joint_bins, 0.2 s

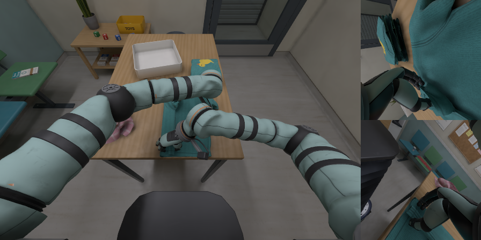R joints 57 33 -59 123 83 -81 22, 330 37 846, 1 0 -100, 0 100 0, 31, tips 13 17 104, 17 61 105, 3 61 105. L joints 88 7 -77 60 77 -120 72, 572 4 855, 0 77 -64, -91 27 32, 33, tips 13 -17 105, 18 -63 105, 4 -61 105. Torso joints 210. Base. Head 0 48. Camera 157 -1 1318, 54 0 -84, 0 -100 0

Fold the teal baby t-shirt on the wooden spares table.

128 128 128 128 128 128 128 94 128 129 128 128 128 128 128 128 128 128 128 128 128 128 128 128 96 128 128 128 128 129 128 128 128 128 128 128 128 128 128 128
